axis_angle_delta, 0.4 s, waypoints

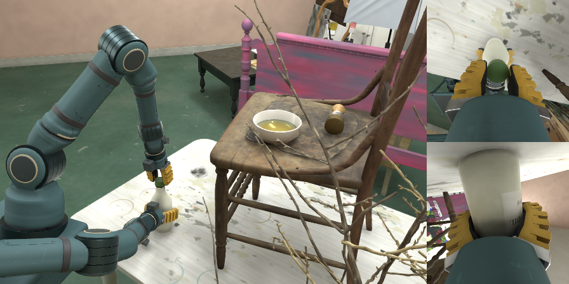R 213 521 637, -4 95 -31, -100 -5 0, 67. L 214 521 776, 5 9 -100, 100 -9 4, 35. Camera 795 -437 1557, -32 80 -50, 93 37 -1

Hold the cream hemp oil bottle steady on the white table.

right position: 0.0 0.0 0.0; rotation: -0.82 -0.22 -0.52 0.1; gripper: 5.8
left position: 0.0 -0.5 -0.5; rotation: 0.99 -0.10 -0.05 0.9; gripper: 0.7
